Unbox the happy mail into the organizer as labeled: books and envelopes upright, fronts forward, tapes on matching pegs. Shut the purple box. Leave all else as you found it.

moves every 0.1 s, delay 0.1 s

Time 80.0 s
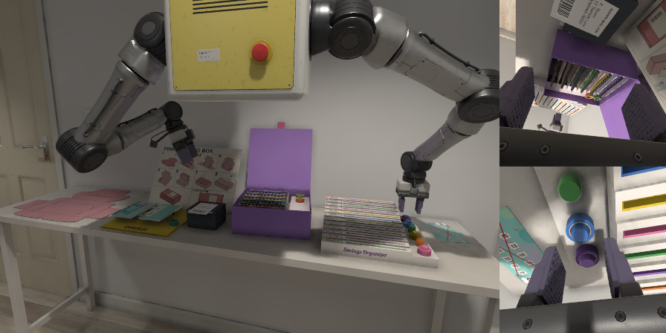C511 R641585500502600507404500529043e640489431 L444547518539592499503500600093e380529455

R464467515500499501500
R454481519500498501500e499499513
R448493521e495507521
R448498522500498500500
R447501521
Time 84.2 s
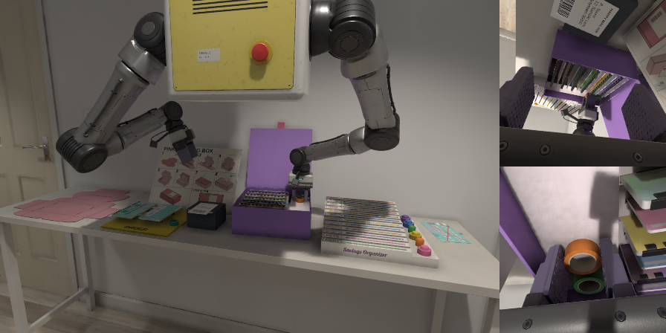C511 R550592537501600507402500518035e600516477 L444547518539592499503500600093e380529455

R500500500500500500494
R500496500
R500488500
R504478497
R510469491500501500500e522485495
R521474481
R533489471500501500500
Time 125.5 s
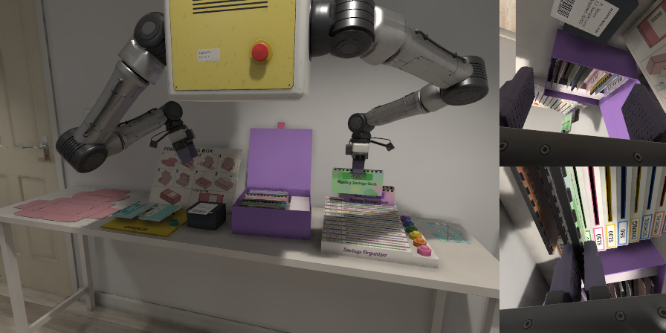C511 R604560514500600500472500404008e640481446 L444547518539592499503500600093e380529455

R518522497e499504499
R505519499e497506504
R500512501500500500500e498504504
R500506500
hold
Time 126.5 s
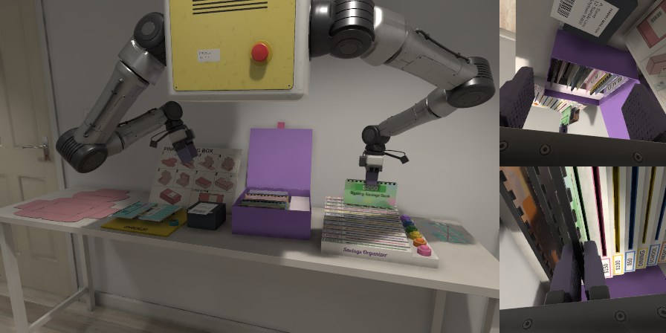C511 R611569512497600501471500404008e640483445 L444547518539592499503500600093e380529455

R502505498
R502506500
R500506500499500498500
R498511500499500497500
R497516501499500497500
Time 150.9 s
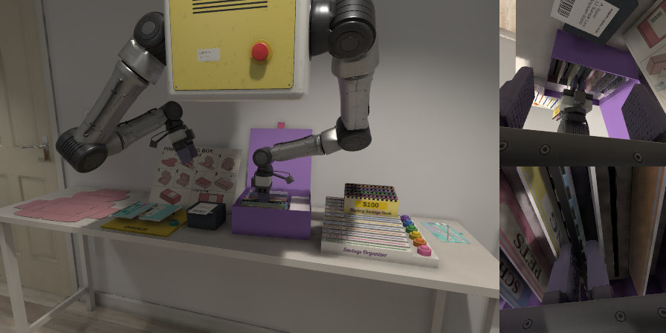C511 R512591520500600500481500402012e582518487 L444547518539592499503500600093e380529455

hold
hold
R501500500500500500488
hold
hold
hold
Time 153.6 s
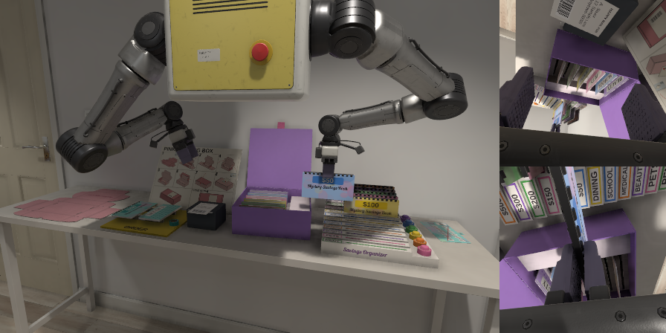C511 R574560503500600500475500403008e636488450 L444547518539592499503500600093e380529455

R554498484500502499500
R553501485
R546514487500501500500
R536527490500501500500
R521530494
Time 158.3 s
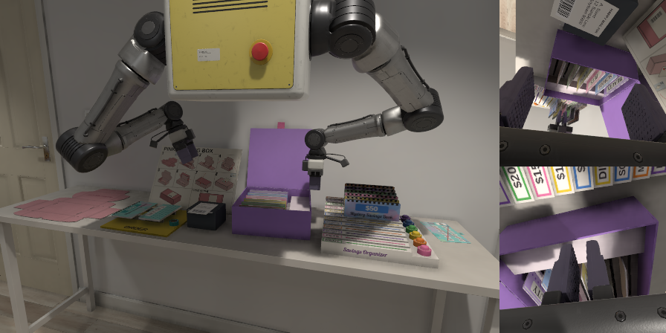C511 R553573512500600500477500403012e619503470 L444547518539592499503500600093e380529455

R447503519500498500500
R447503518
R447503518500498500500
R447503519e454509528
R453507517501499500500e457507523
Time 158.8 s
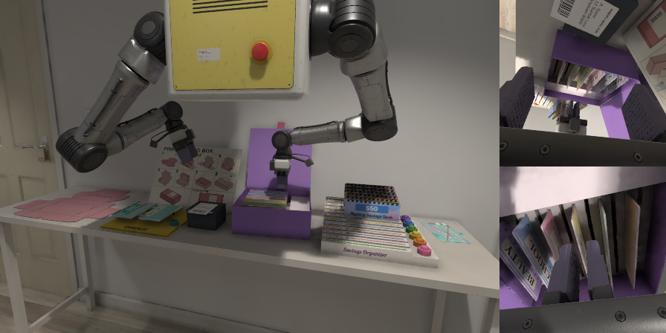C511 R524575522500600499479499402012e595510486 L444547518539592499503500600093e380529455

R464515513501499500500
R479519506
R492516502
R499510501
R500505500
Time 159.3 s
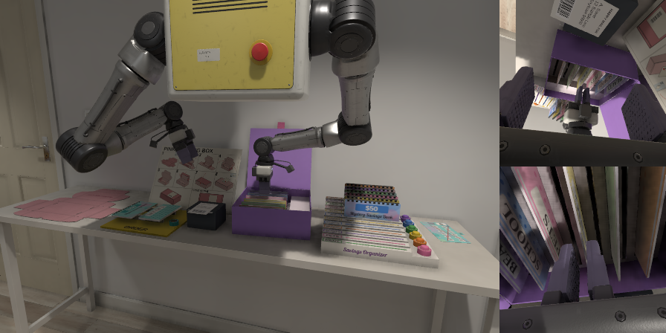C511 R513582525500600500480500402012e583514489 L444547518539592499503500600093e380529455

R500502500
hold
hold
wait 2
R500507500
R500514500
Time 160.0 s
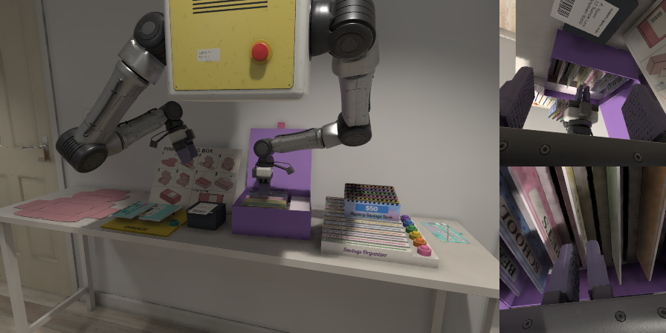C511 R513583525500600500480500402012e583515489 L444547518539592499503500600093e380529455

R500519499
R500519500
R500513500
R500506500
hold
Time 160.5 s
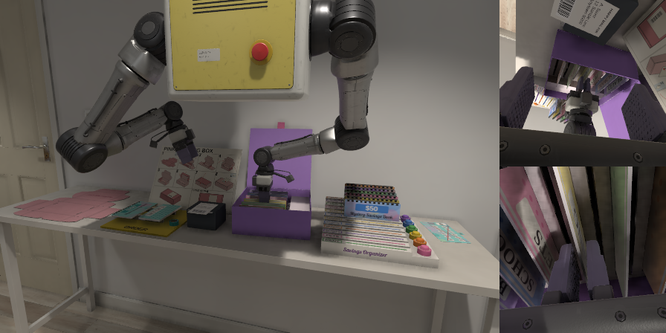C511 R513591525500600500480500402012e580518487 L444547518539592499503500600093e380529455

hold
hold
R500500500500500500488
hold
hold
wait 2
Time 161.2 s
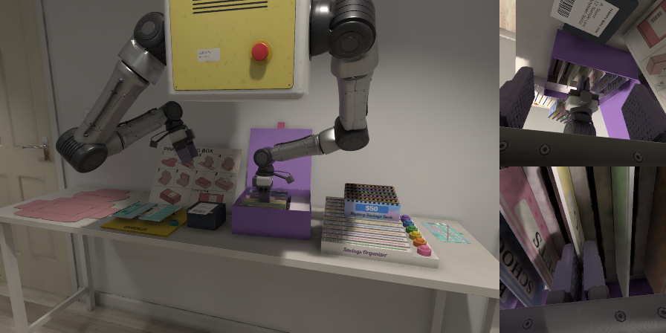C511 R513591525500600500480500402002e580518487 L444547518539592499503500600093e380529455

hold
R500495500
R500488500
R500476500
R500464500
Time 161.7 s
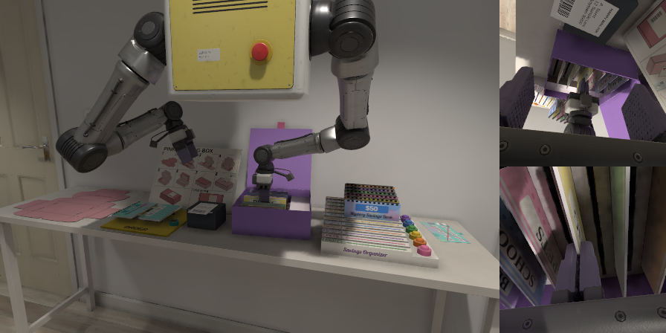C511 R513586525500600500480500402001e582516488 L444547518539592499503500600093e380529455

R503454498
R508449494e521478508
R519457486
R533474477499501500500
R543489469
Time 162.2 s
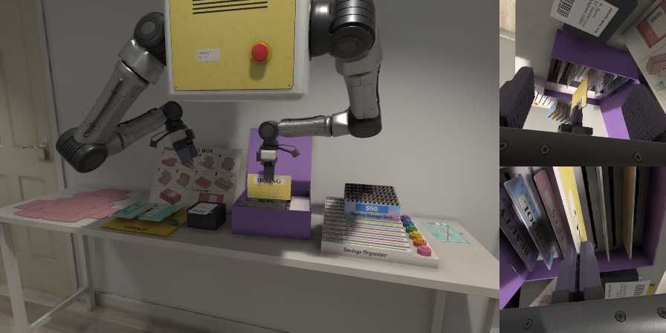C511 R521564520500600500480500402001e596507488 L444547518539592499503500600093e380529455

R546496466500502500500
R547498466
R548498467499501500500
R549498470499501500500
R551498473500502500500
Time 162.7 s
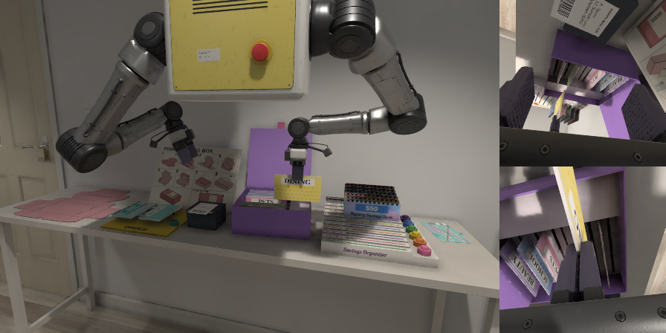C511 R547562502500600500477500403001e620502469 L444547518539592499503500600093e380529455

R551498476500502500500e537477458
R553498479e534474457
R554498484499502499500e530474457
R556498486e525474457
R556497489500502500500e521472459
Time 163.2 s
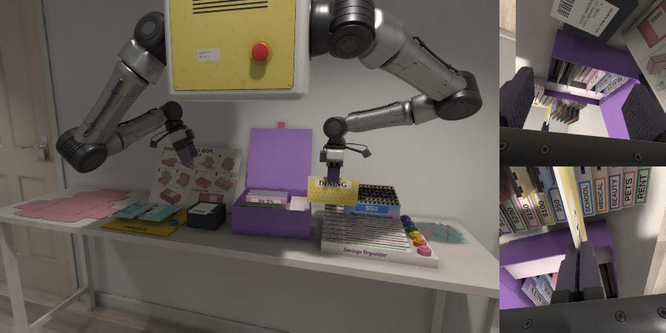C511 R576561491500600500474500403001e638489445 L444547518539592499503500600093e380529455

R557498491500502500500
R554505493
R548518494500501500500
R535527495
R518530497500501499500
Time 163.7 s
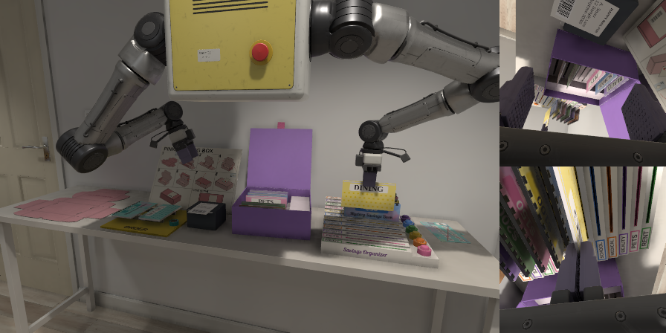C511 R602567487499600500472500404001e643480430 L444547518539592499503500600093e380529455

R506524500
R500515500
R500507500
hold
hold
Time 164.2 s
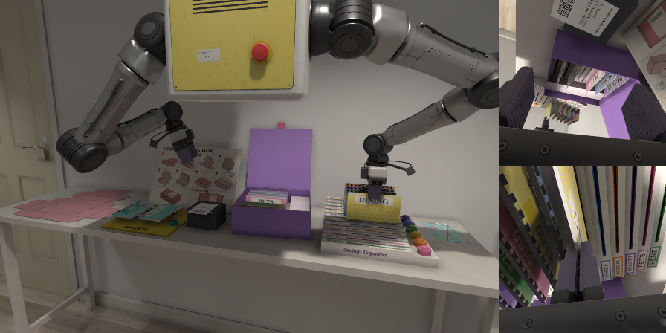C511 R604575487500600500471500404001e642483431 L444547518539592499503500600093e380529455

R500500500
hold
R500500500501500502500
R500501499502500504500
R502503498501500504500
R502505499
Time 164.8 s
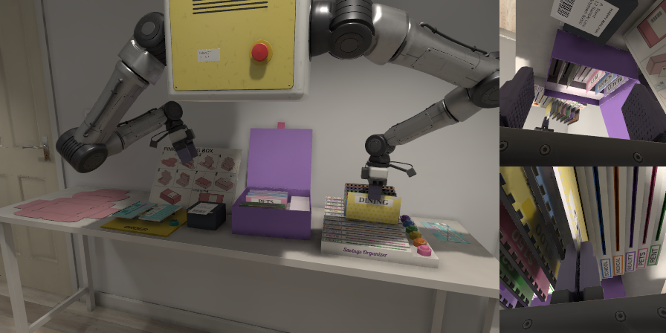C511 R604575487496600501471500404001e642483430 L444547518539592499503500600093e380529455

R502505500500500500500
R501504500500500499500
R500508500499500498500
R497514501499500497500
R497517500499500497500
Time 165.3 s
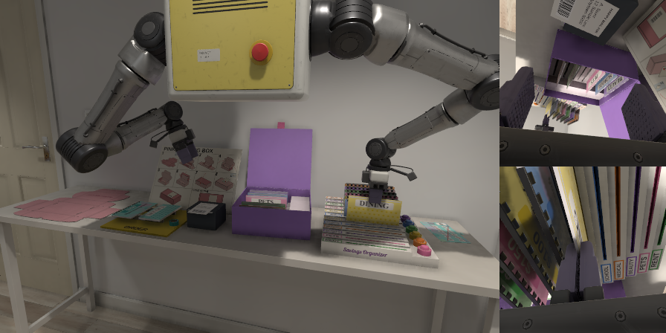C511 R604580487498600500471500404001e641486432 L444547518539592499503500600093e380529455

R498515500
R500510500
hold
hold
R500500500500500500511
hold
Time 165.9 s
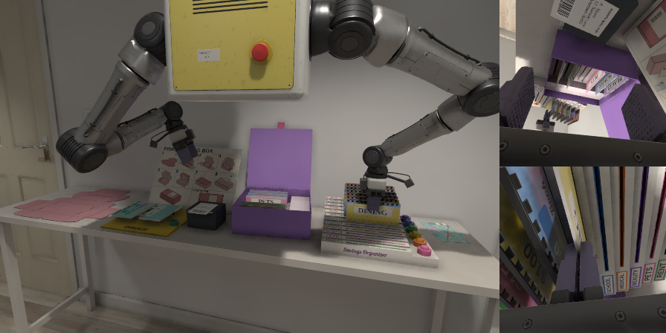C511 R604584487500600500471500404001e640488433 L444547518539592499503500600093e380529455

hold
hold
hold
hold
R500499500
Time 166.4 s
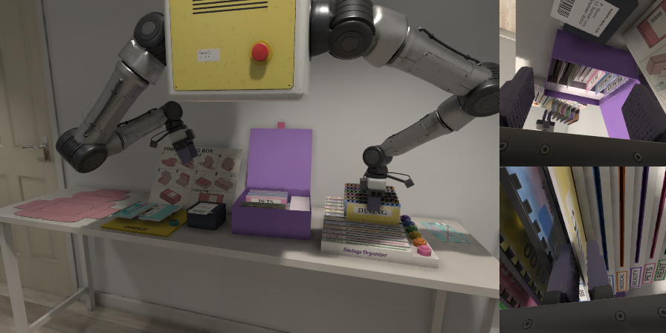C511 R604584487500600500471500404012e640488433 L444547518539592499503500600093e380529455

R500492500
R499483501
R493470505e505485499
R485462510
R471471520500499500500
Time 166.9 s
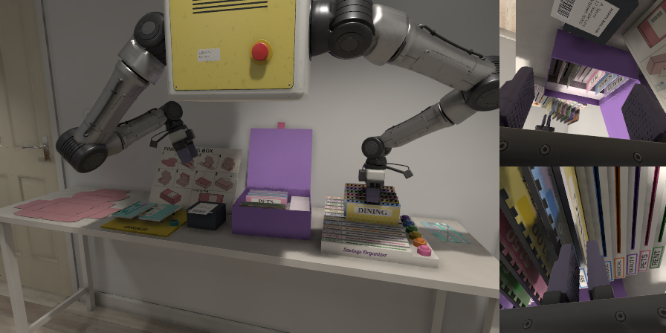C511 R600572489500600500471500404012e642483433 L444547518539592499503500600093e380529455

R459487528500498500500
R452498532500498500500
R453502532
R452504532500499500500e476521546
R452505532500498500500e473518546
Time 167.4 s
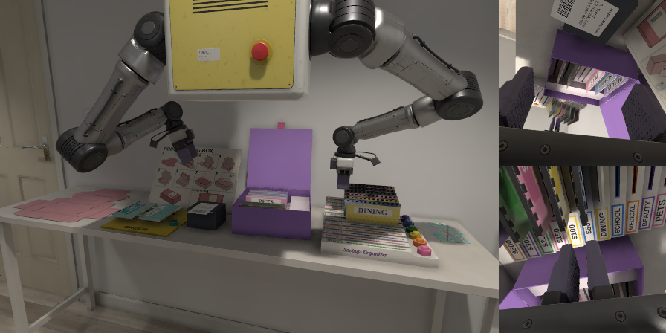C511 R576570505500600500474500404012e633493454 L444547518539592499503500600093e380529455

R452504532500498500500
R453504532500498500500
R453504532
R452504532500499500500
R452504532500498501500
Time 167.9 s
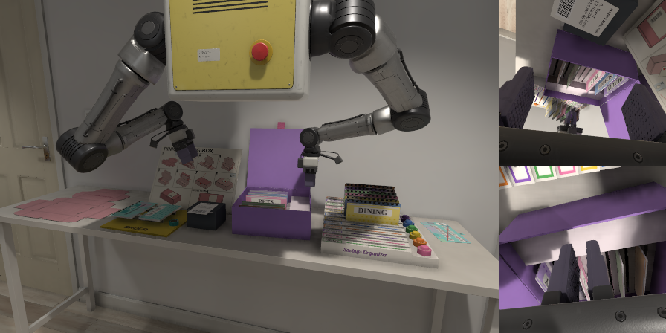C511 R551572523500600500477500403012e613503477 L444547518539592499503500600093e380529455

R453504532
R453503532501499500500e455506532
R453504532501498500500e452504531
R454506531e451504527
R458508528500499500500
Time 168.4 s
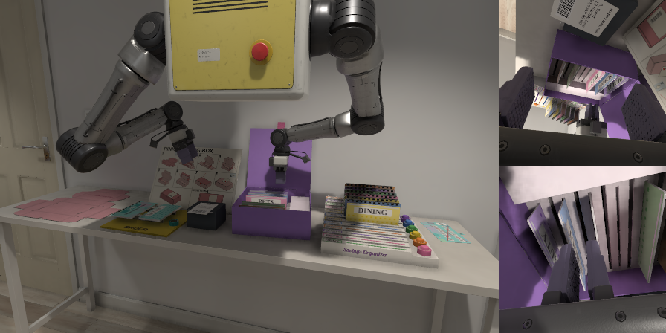C511 R525575540500600500480500402012e588506493 L444547518539592499503500600093e380529455

R472514518
R487520509
R498517502
R500509500
R500504500
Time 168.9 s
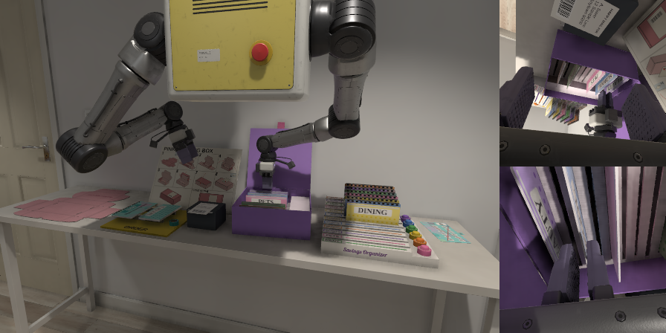C511 R517582545500600500480500402012e576509496 L444547518539592499503500600093e380529455

hold
hold
hold
R501507500
R500514500
R500519499
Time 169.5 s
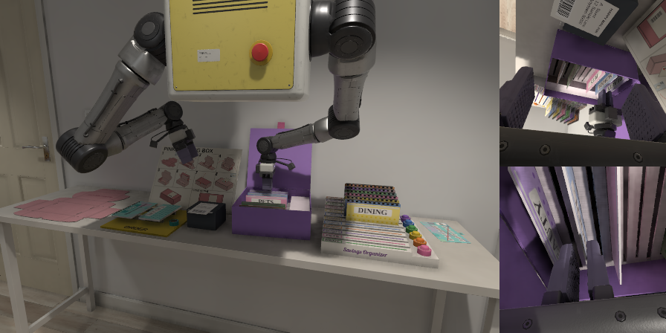C511 R517585545500600500480500402012e575511495 L444547518539592499503500600093e380529455

R500518500
R500513500
R499506500
R500502500
hold
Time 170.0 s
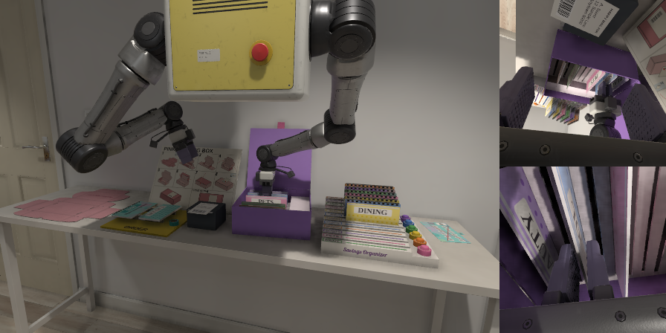C511 R517591545500600500480500402012e572513494 L444547518539592499503500600093e380529455

hold
R500500500500499500488
hold
hold
hold
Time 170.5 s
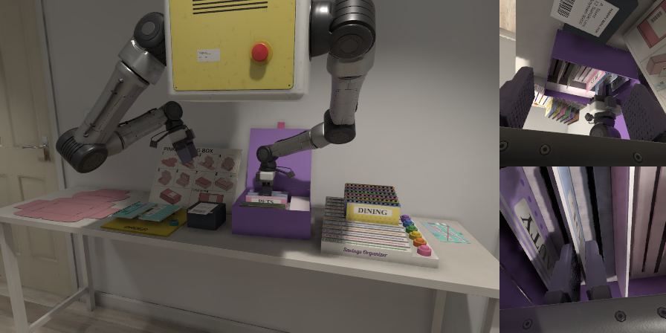C511 R517591545500600500481500402002e573513494 L444547518539592499503500600093e380529455

hold
hold
R500496500
R500488500
R500477500
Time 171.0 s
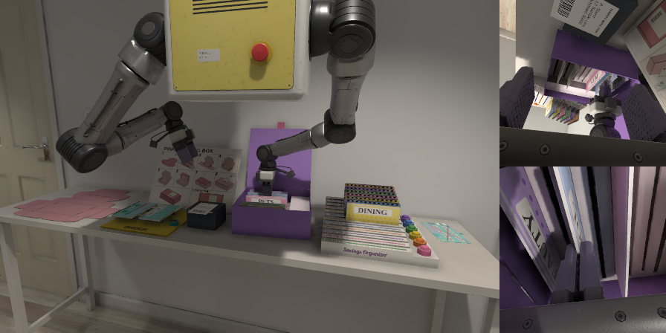C511 R517589545500600500481500402001e574513494 L444547518539592499503500600093e380529455

R500464500
R501454499e519479508
R503448498e521475509
R510450493500501500500
R522459483
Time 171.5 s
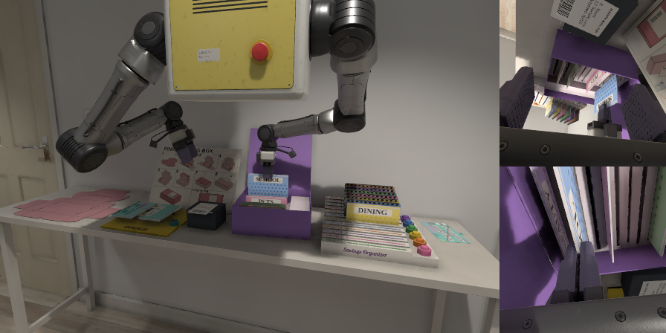C511 R519565544500600501481500402001e585502498 L444547518539592499503500600093e380529455

R535472474
R543485468499501500500
R545494466499502500500
R545497465500502500500
R545497466500502500500
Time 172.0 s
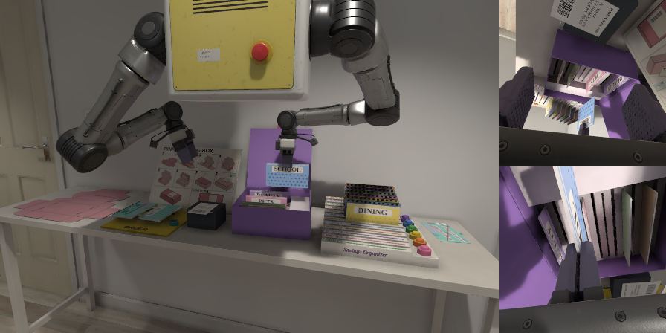C511 R540556528500600501478501402001e609498484 L444547518539592499503500600093e380529455

R545497466e541488464
R545496466499501500500
R545496466499502500500
R545496465
R545496466500501500500
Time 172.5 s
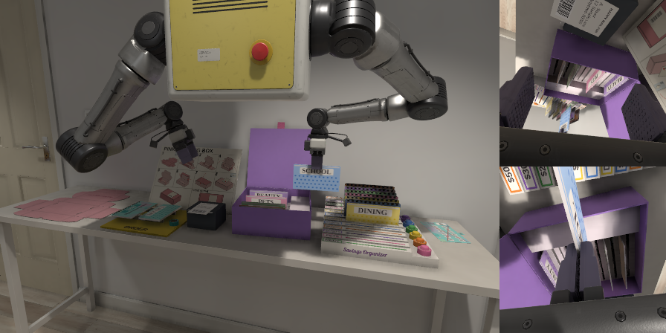C511 R565554509499600500475500403001e630491462 L444547518539592499503500600093e380529455

R545496466500502499500
R545496466
R545497466500501500500
R545499466500502500500
R542508468
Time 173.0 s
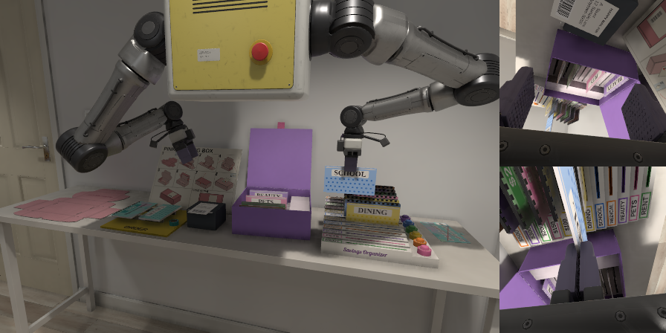C511 R589552491500600501472501404001e643480434 L444547518539592499503500600093e380529455

R537522472499501500500
R527536479
R514544489
R505541496e496515508
R501530499e497511509
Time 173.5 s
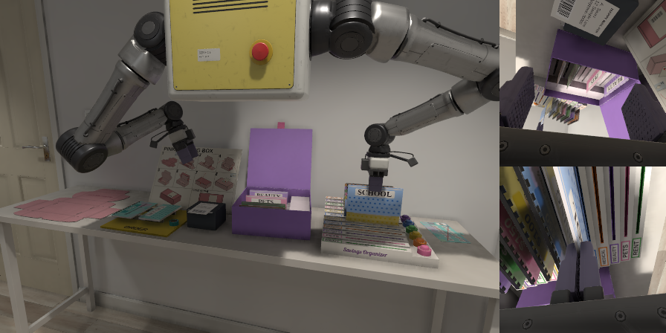C511 R601571481500600500472500404001e643481426 L444547518539592499503500600093e380529455

R501518500e498507506
R500509500
R499503500
R500501500
hold
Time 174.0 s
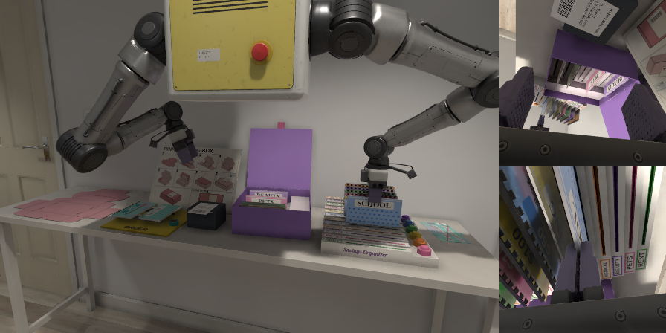C511 R601576481500600500472500404001e642483428 L444547518539592499503500600093e380529455

hold
hold
R501500500501501502500
R501501500502501504500
R502504499
R502506499
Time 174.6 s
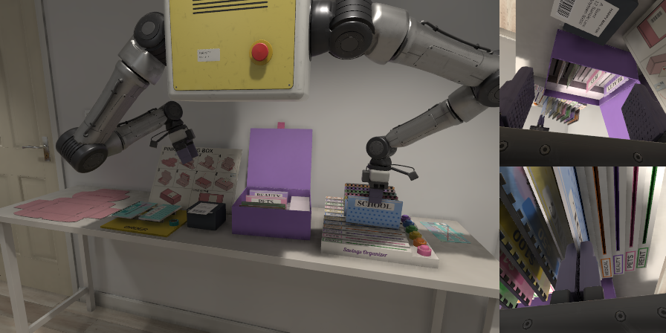C511 R602577481497600502471500404001e643482427 L444547518539592499503500600093e380529455

R501505499
R501505500500500499500
R499511501499500498500
R497516501499500497500
R497516501
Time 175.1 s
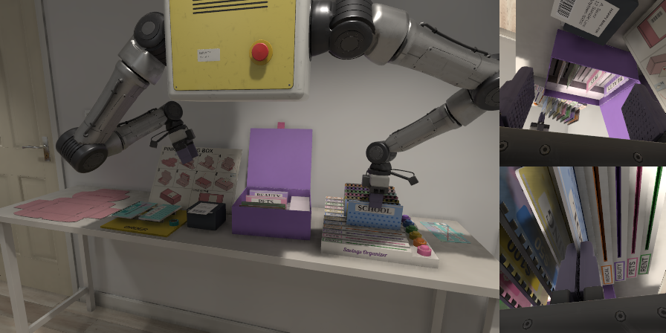C511 R602582481499600501471500404001e641486429 L444547518539592499503500600093e380529455

R499512500500500499500
R500507500
hold
R500500500
hold
R500500500500500500511
hold
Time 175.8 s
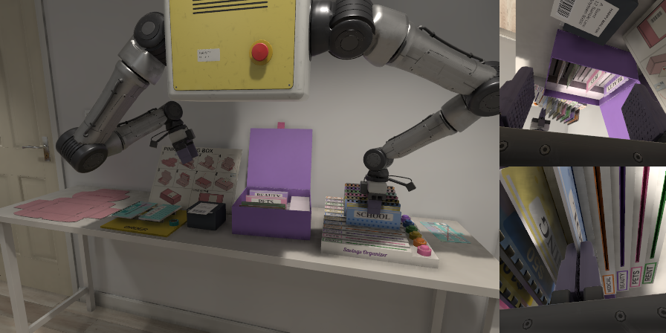C511 R602585481500600501471501404001e641488430 L444547518539592499503500600093e380529455

hold
hold
R500498500
R500492500
R498483501
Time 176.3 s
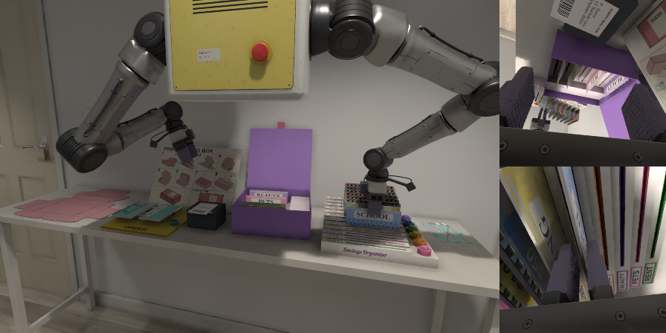C511 R601585481500600501471500404012e641487430 L444547518539592499503500600093e380529455

R489473503
R477469506500499500500
R461479510
R449493514500498500500e489519532
R444501515
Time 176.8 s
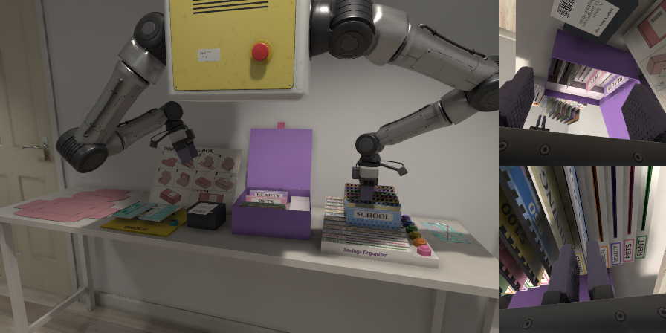C511 R589573484500600501472501404012e640489436 L444547518539592499503500600093e380529455

R444502515500498500500
R444502514499498500500
R444502514
R444502515500498500500
R445502515e465524539
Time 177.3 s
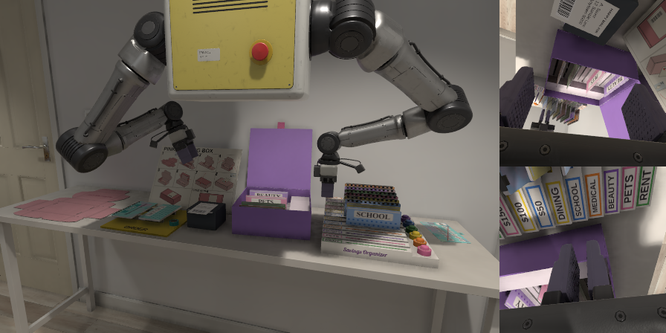C511 R559574492500600500475500403012e625505457 L444547518539592499503500600093e380529455

R445501515500498500500e462521538
R445501515e459521535
R445502514500498501500e457519532
R444502514
R445502514500498500500
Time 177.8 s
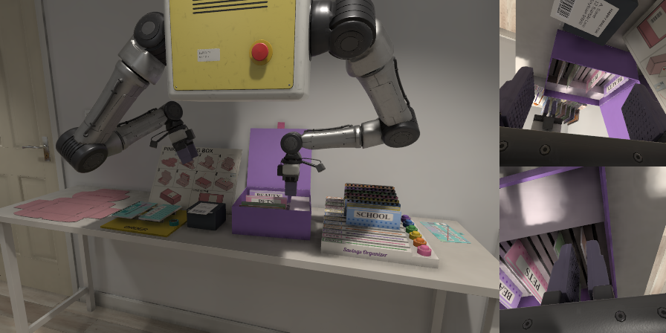C511 R529575500500600500479500402012e602515475 L444547518539592499503500600093e380529455

R448505513
R464513509
R482519505501499500500
R495517501
R499511500
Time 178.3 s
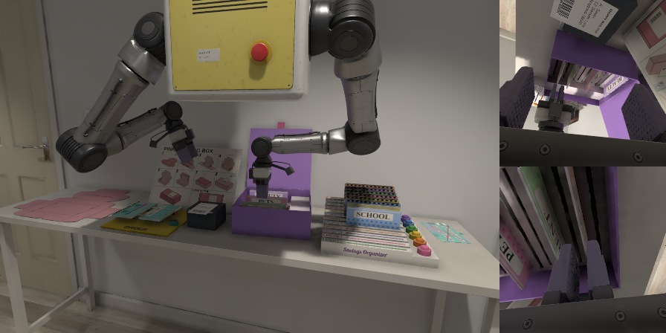C511 R509581505501600500481500402012e586521481 L444547518539592499503500600093e380529455

hold
hold
hold
R500507501
R500515501
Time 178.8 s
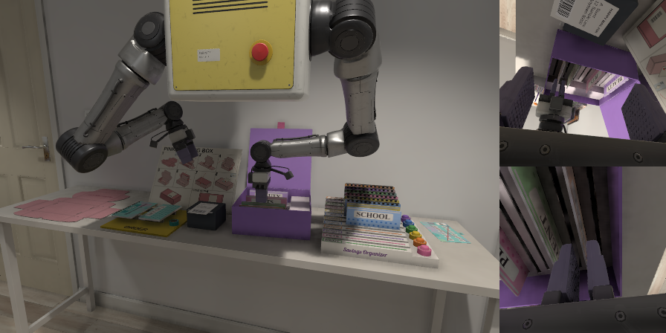C511 R509583505500600501481501402012e586522481 L444547518539592499503500600093e380529455

R500519500
R500518500
R500513500
R500506500
R500502500
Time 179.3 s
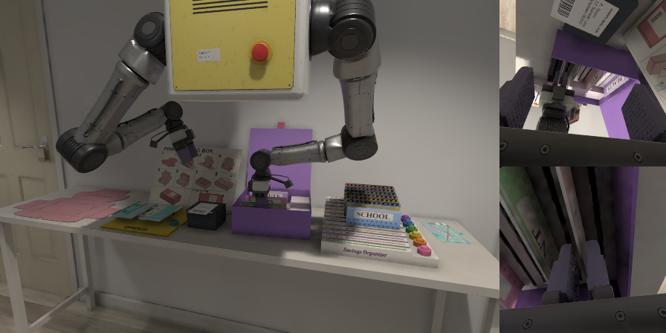C511 R509591505500600500481500402012e584524479 L444547518539592499503500600093e380529455

hold
hold
R500500499500500500488
hold
hold
hold
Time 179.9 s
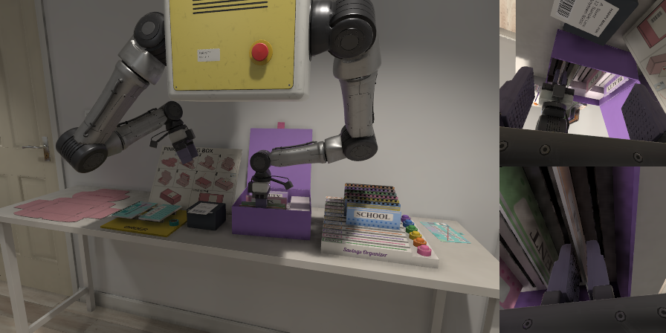C511 R509592505500600501481501402005e584524479 L444547518539592499503500600093e380529455

hold
hold
R500496500
R500488500
R500476501
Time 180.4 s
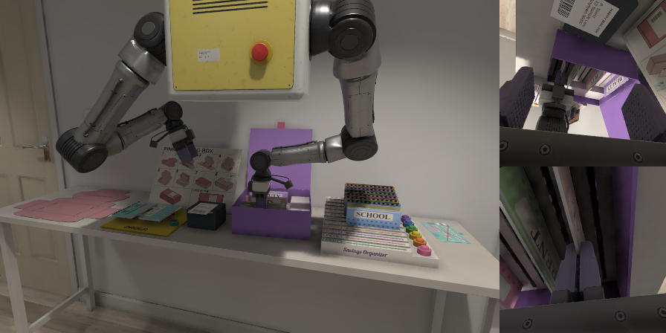C511 R509589505500600501481501402001e584524479 L444547518539592499503500600093e380529455

R500463501e508487510
R501453500e511483513
R504447499e512481512
R515452495499501500500e520482506
R530463490
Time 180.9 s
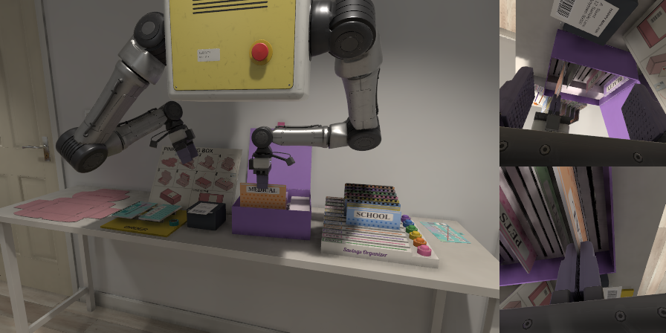C511 R512565504500600501480501402001e591515484 L444547518539592499503500600093e380529455

R545478485499502500500
R552492483
R554500482500502500500
R555503481
R555503481500501500500
